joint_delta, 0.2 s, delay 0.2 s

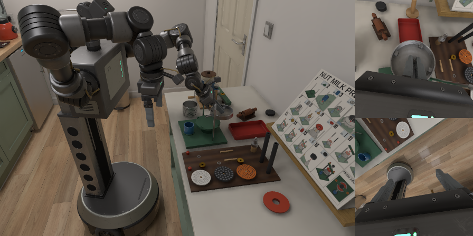R joints -17 142 34 109 -77 48 139, 423 -387 343, 0 0 -100, 0 -100 0, 110. L joints 107 -6 -109 83 -71 -24 0, 654 -25 141, 68 1 -73, 1 -100 0, 7. Torso joints 642. Base. Camera 598 -1024 768, -13 82 -56, 99 15 -2

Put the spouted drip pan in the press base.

R499502500499500501500500 L533456437629480504702493
